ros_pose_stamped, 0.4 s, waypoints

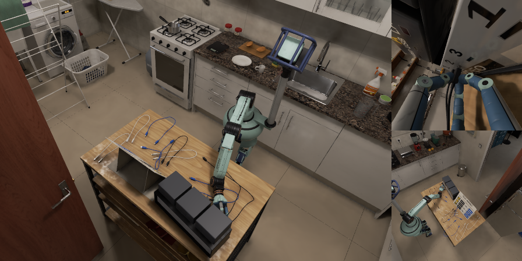R 763 364 55, 73 68 -2, -8 4 -100, 5, tips 0 -14 146, 7 6 144, -4 7 143. Base. Camera 1502 632 1574, -57 -40 -72, -62 78 6
pose: {position: {x: 0.7631, y: 0.3636, z: 0.0552}, orientation: {x: -0.643, y: 0.314, z: -0.253, w: 0.651}}
gripper: {position: 0.0048}
thumb: {thumb_x: 0.0000, thumb_y: -0.0138, thumb_z: 0.1464}
index: {index_x: 0.0065, index_y: 0.0064, index_z: 0.1443}
middle: {middle_x: -0.0035, middle_y: 0.0075, middle_z: 0.1427}
base: {forward: 0.0000, left: 0.0000, turn_left: 0.000}

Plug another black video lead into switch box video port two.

pose: {position: {x: 0.7733, y: 0.3624, z: 0.0543}, orientation: {x: -0.643, y: 0.315, z: -0.253, w: 0.651}}
gripper: {position: 0.0158}
thumb: {thumb_x: 0.0000, thumb_y: 0.0106, thumb_z: 0.1308}
index: {index_x: -0.0164, index_y: -0.0098, index_z: 0.1243}
middle: {middle_x: 0.0162, middle_y: -0.0088, middle_z: 0.1248}
